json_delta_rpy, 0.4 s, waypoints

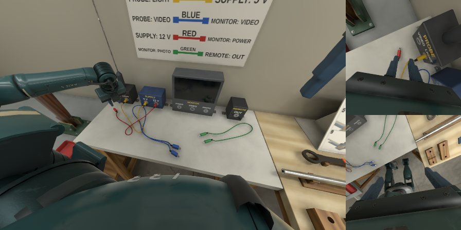R 323 -142 1207, 0 0 -100, 0 -100 0, 110. L 384 509 918, 17 38 -91, 92 -40 1, 27. Base. Head 26 46. Camera 101 36 1301, 62 31 -72, 44 -90 0

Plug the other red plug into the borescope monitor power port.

{"right": {"position": {"x": 0.2, "y": -0.1, "z": -0.1}}, "left": {"position": {"x": -7.7, "y": 19.0, "z": -28.7}, "rotation": {"roll": 0.0, "pitch": 0.0, "yaw": 4.5}}}
